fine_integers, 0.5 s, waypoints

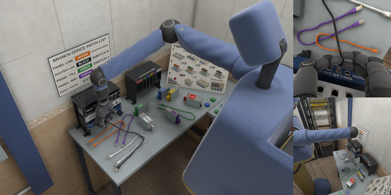R 774 104 72, 4 -3 -100, -22 97 -4, 0, tips 0 -11 157, 15 8 159, -15 12 160. Base. Camera -125 637 1205, 54 -51 -67, -69 -73 1
77413,10442,7206,-3528,30889,-602,0,0,-1143,15743,1517,818,15891,-1517,1242,15977,0,0,0

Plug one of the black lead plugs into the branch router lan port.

77506,10531,7409,-3529,30890,-599,0,0,60,14963,1517,-104,15327,-1517,-64,15272,0,2,0
